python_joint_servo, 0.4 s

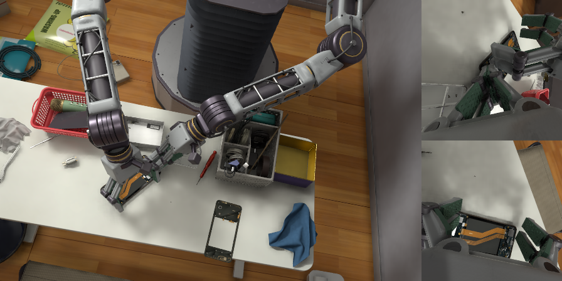R joints 79 25 -88 49 94 -58 -33, 812 -177 25, 30 30 -91, 80 -60 6, 112. L joints 68 13 -83 68 69 -39 90, 717 -140 23, 41 -58 -70, 40 -58 71, 0. Torso joints 109. Camera 1105 -76 984, -45 7 -89, -14 98 15
right.servo_j([1.376, 0.437, -1.530, 0.852, 1.641, -1.019, -0.578])
right.gripper.move(0.112)
left.servo_j([1.195, 0.220, -1.443, 1.187, 1.210, -0.677, 1.567])
left.gripper.move(0.000)
torso.move(0.109)

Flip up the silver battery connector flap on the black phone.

right.servo_j([1.368, 0.434, -1.527, 0.846, 1.639, -1.015, -0.584])
left.servo_j([1.192, 0.215, -1.445, 1.177, 1.213, -0.678, 1.562])
